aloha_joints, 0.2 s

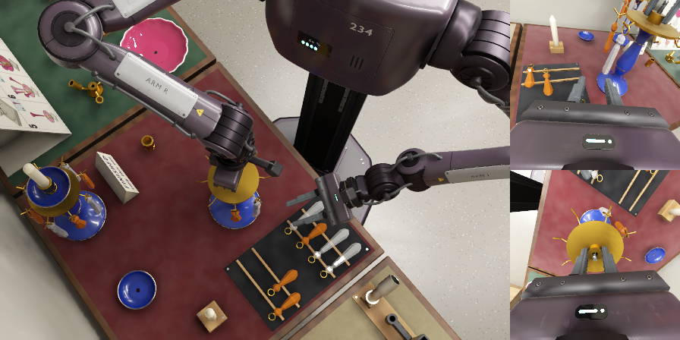R joints 92 32 -115 124 -69 -12 -99, 322 -103 231, 0 -1 -100, 99 15 0, 25. L joints -1 54 -75 109 23 2 -145, 310 46 132, 59 -70 -41, -71 -69 14, 36. Torso joints 917. Base. Camera 656 92 1387, -30 -13 -95, -44 90 2
[-0.016, 0.946, -1.309, 1.902, 0.394, 0.029, -2.538, 0.33, 1.605, 0.556, -2.003, 2.170, -1.213, -0.210, -1.722, 0.23, 0.917, 0.000, 0.000, 0.000]

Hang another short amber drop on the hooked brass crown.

[0.003, 0.966, -1.288, 1.969, 0.336, -0.187, -2.500, 0.33, 1.613, 0.557, -2.011, 2.177, -1.204, -0.214, -1.614, 0.00, 0.917, 0.000, 0.000, 0.000]
